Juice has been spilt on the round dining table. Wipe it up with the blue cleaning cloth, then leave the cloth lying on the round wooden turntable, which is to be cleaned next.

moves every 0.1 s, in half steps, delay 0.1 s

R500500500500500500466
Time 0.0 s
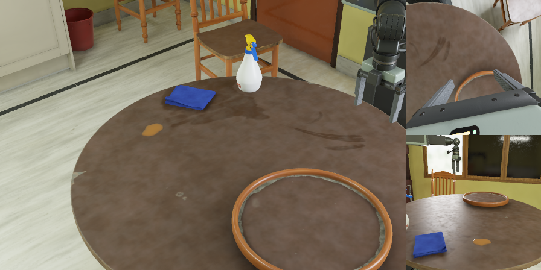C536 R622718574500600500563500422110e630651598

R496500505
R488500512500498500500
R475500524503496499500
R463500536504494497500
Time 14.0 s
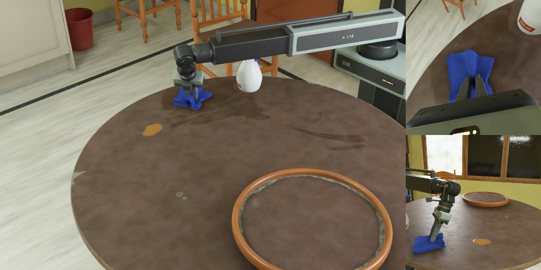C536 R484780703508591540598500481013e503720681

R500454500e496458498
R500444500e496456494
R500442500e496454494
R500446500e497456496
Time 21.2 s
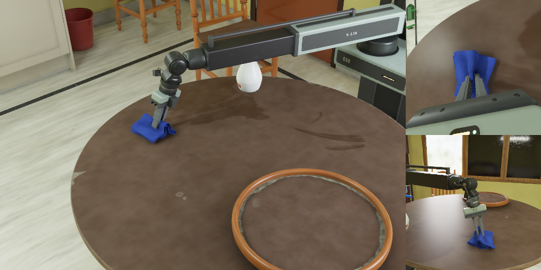C536 R448780647468595495556523579012e493716659

R445498443
R455496465498500504500
R467496486
R480496510
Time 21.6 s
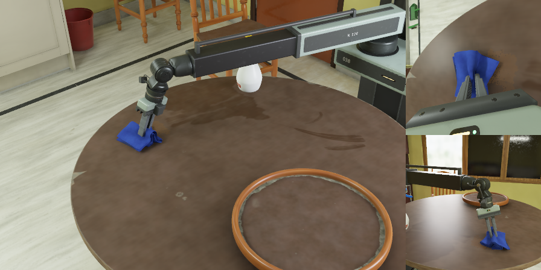C536 R438780639467594495556524579012e484716651

R486498529
R504498548
R522498561
R538498569
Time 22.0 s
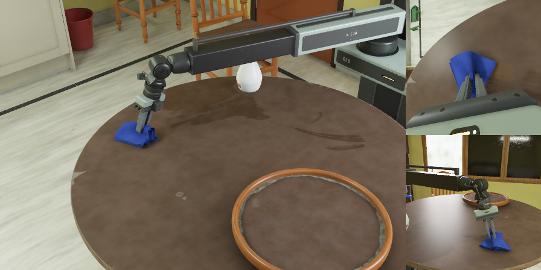C536 R439779648466594494556525579012e485716660

R547500569
R553500561
R554500550
R547500531
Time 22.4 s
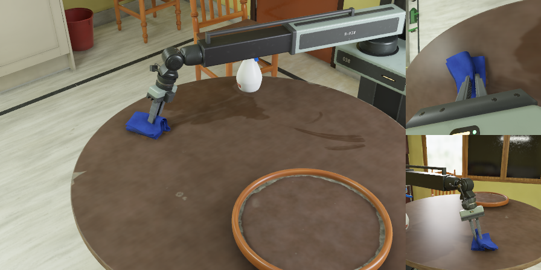C536 R450779661466594494556525579012e497716672

R539500512
R525500490
R508500469
R490500451
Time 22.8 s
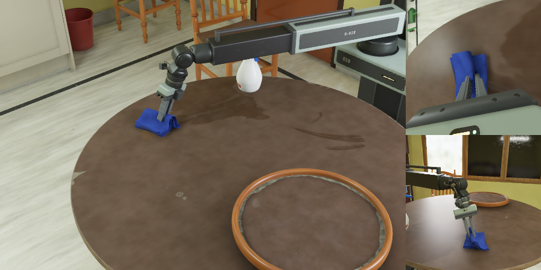C536 R455779660466594495556525579012e502716671

R475500437
R460500430
R451498430
R447498439
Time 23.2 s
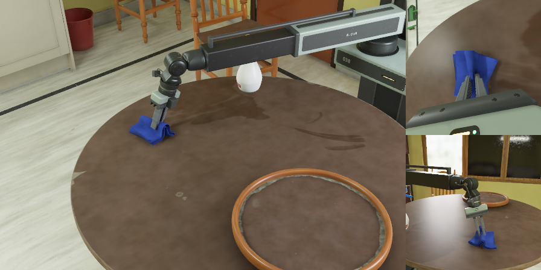C536 R446780644467594495557524579012e493716657

R448498451
R457498473
R470498488
R486498498
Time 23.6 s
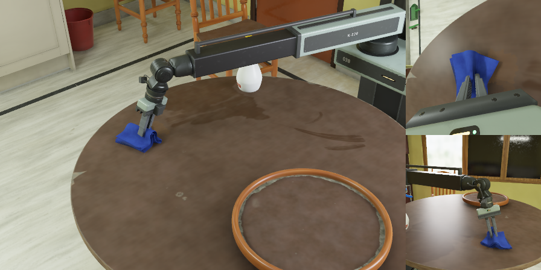C536 R438780639467594495556524579012e484716651

R496498500
hold
hold
hold
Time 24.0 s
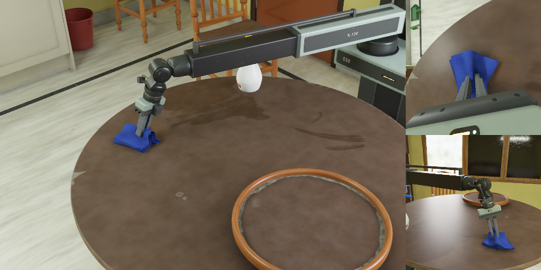C536 R437780639467594494556525579012e484716651

hold
hold
hold
hold
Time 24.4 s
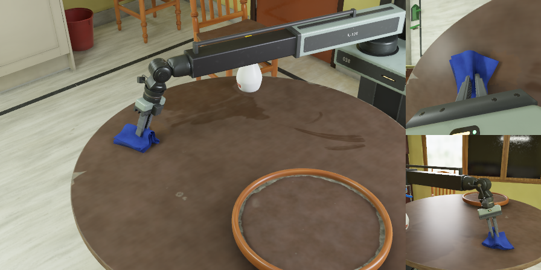C536 R437780639467594494556525579012e484716651

R499496502
R499486502e501486503
R500470500e502472501
R500456500e502460501
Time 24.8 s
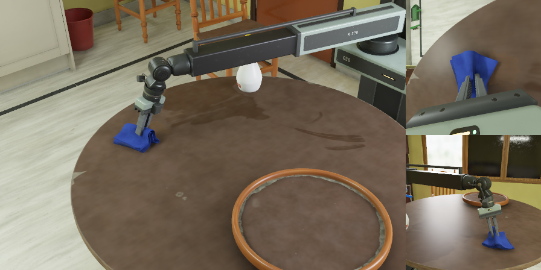C536 R437775639467594494556525579012e484713651

R500446500e506456501
R500442500e510456503
R500444500500498500500e508456502
R500444500e505456503
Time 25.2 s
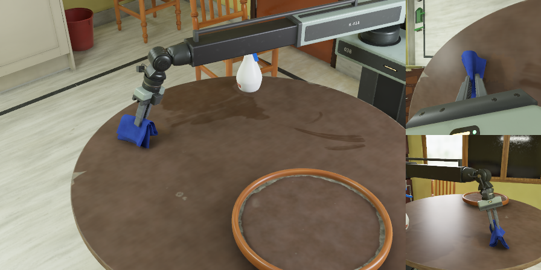C536 R437765639465593494555526579012e485703651

R500444500e504456502
R500446500e502456501
R500444500e502456501
R500444500e502456501
